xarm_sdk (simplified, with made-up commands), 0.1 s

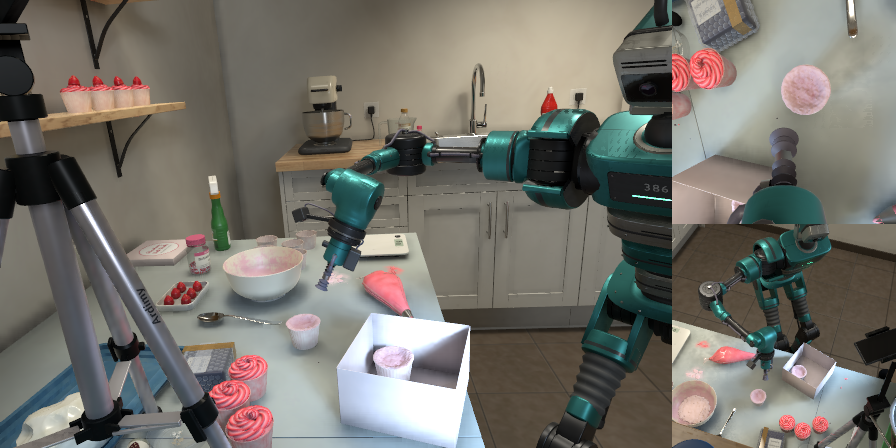R 500 -398 124, 43 -20 -88, -70 -69 -19, 40. Camera 958 201 477, -61 -73 -30, -75 66 -7
arm.set_servo_cartesian([499.8, -398.2, 123.6, -168.0, -25.6, -50.9])
arm.set_gripper_position(850)

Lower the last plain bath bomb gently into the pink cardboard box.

arm.set_servo_cartesian([500.6, -424.7, 103.6, -171.7, -22.2, -49.9])
